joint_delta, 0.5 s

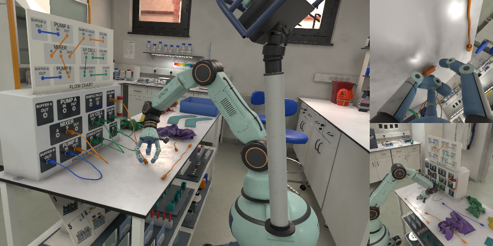R joints 14 25 97 36 76 -141, 422 29 14, -22 60 -76, -25 72 64, 39, tips 0 28 103, 23 14 147, -23 14 147. Torso joints 145. Base. Camera 10 928 455, 27 -93 -25, -95 -29 8

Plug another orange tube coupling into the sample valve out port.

R490557407458583455501t500500500i500500500m500500500 B500500500
